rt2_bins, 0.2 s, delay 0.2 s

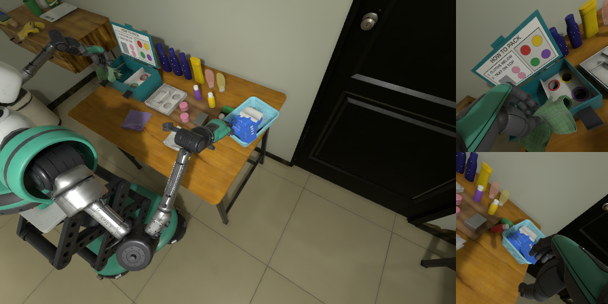R 424 -465 902, 15 0 -99, 99 0 15, 55, tips 15 11 124, 21 82 125, 4 82 125, -12 82 122, -27 85 109. L 560 258 891, 0 1 -100, -100 -1 0, 1, tips 17 -38 124, 26 -53 125, 5 -54 126, -12 -48 122, -28 -49 110. Base. Camera 84 -745 1528, 42 30 -86, 48 -87 -7

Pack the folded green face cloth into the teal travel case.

0 128 128 128 128 128 128 107 128 128 128 128 128 128 128 128 128 128 128 128 128 128 128 128 128 128 128 128 128 255 128 128 128 128 128 128 128 128 128 128 128 128 128 128 128 140 116 128
